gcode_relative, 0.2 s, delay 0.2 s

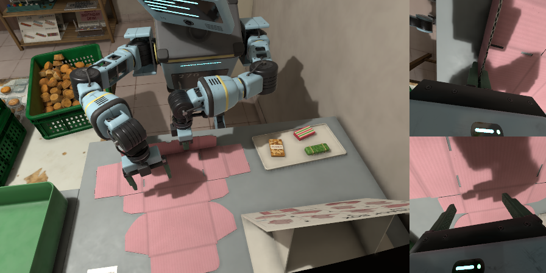R 655 -219 68, 11 12 -99, -20 98 10, 105. L 504 -98 37, 1 0 -100, 100 6 1, 3. Base. Camera 1121 -85 808, -64 6 -76, 12 99 -2

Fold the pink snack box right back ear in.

T1 G91 G1 X7.2 Y-29.6 Z11.5 A5.5 B-3.4 C-4.5 S105.0
T2 G91 G1 X-7.1 Y-3.5 Z0.0 A0.0 B0.1 C-0.4 S0.0
